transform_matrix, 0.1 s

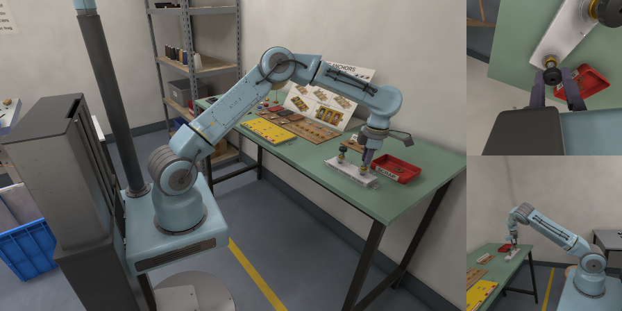R 667 -110 938, 0 0 -100, 54 84 0, 24. Base. Camera 23 -607 1386, 29 81 -52, 93 -36 -3
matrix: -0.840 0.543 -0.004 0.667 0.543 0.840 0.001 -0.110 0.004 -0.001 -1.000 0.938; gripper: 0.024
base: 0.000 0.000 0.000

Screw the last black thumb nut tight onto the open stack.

matrix: -0.838 0.546 0.002 0.669 0.546 0.838 -0.003 -0.111 -0.003 -0.002 -1.000 0.938; gripper: 0.018
